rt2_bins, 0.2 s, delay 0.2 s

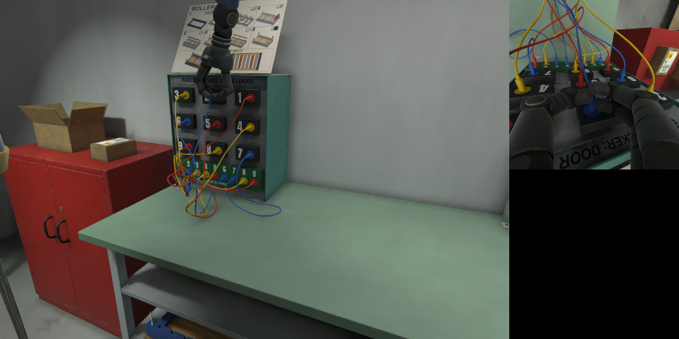R 852 -29 384, 15 34 -93, -1 94 34, 0, tips 0 -13 159, 15 2 159, -15 12 161. Base. Camera -41 -608 464, 86 40 -31, 42 -91 1

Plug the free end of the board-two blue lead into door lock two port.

0 124 128 126 128 128 128 255 128 127 128 128 130 128 128 129 128 128 128 128
